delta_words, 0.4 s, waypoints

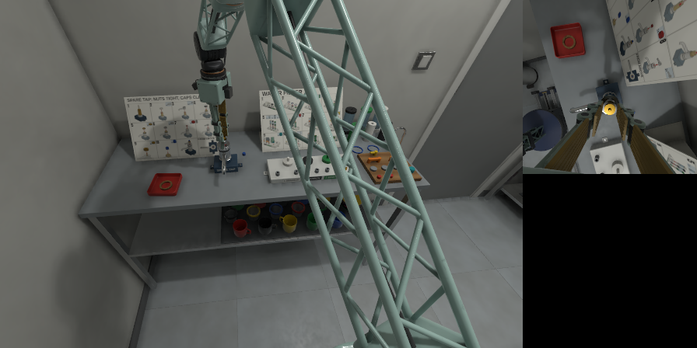R -168 547 822, 0 100 0, 28 0 96, 35. Camera 737, 0 69 72, 100 0 0

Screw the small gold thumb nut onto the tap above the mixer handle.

R right 0 ccw 38
